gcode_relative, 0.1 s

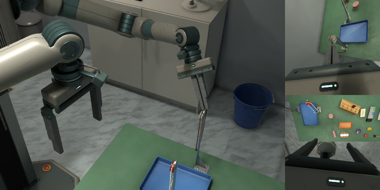R 634 -80 474, 0 0 -100, 0 -100 0, 128. L 765 394 280, 56 -35 -75, -82 -38 -44, 3. Camera 1110 -456 1083, -45 62 -64, 81 59 0

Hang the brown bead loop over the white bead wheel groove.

T2 G91 G1 X-0.4 Y0.1 Z0.4 A-0.1 B0.1 C-0.5 S43.2
